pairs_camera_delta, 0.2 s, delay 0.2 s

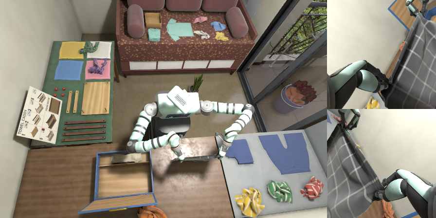R 118 354 1267, -1 58 81, 52 70 -49, 0, tips 12 35 105, 22 39 105, 2 38 106. L 392 340 1303, -14 59 79, 26 -75 61, 0, tips 12 -33 105, 20 -42 105, 4 -44 106. Base. Camera 1580, 9 -45 -89

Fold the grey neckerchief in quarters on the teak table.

R: position x=+1 y=+55 z=+14 rotation rx=-0.1 ry=+0.0 rz=+0.0 thumb thumb_x=+2 thumb_y=+17 thumb_z=-7 index index_x=-6 index_y=-9 index_z=-4 middle middle_x=+2 middle_y=-6 middle_z=-3 | L: position x=+1 y=+55 z=+15 rotation rx=-0.1 ry=+0.1 rz=+0.0 thumb thumb_x=+3 thumb_y=-19 thumb_z=-8 index index_x=-3 index_y=+9 index_z=-4 middle middle_x=+0 middle_y=+6 middle_z=-3 | base forward=+0 left=+0 turn_left=+0.0
